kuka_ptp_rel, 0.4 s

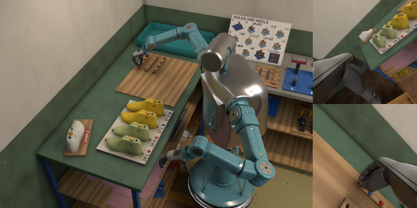R joints 64 97 -76 81 79 -35 31, 422 -694 848, 0 1 -100, 81 -58 0, 3, tips 16 39 124, 24 53 125, 6 60 125. L joints 33 80 -3 122 89 -74 4, 450 349 997, 0 0 -100, -87 50 0, 96, tips 15 12 123, 21 -106 124, 4 -106 125. Torso joints 234. Base. Camera 718 1247 2246, -15 -72 -67, -97 23 -3

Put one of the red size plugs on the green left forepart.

R: PTP_REL {A1 10.48, A2 3.19, A3 6.48, A4 4.91, A5 0.04, A6 -16.34, A7 -3.89}
R: GRIP(0.0)
R: SET_thumb({thumb_x -0.2, thumb_y -2.9, thumb_z 0.4})
R: SET_index({index_x -0.2, index_y 2.2, index_z 0.9})
R: SET_middle({middle_x 0.1, middle_y 1.5, middle_z 0.2})
L: PTP_REL {A1 0.07, A2 -0.14, A3 -0.21, A4 -0.05, A5 -0.15, A6 0.00, A7 -0.03}
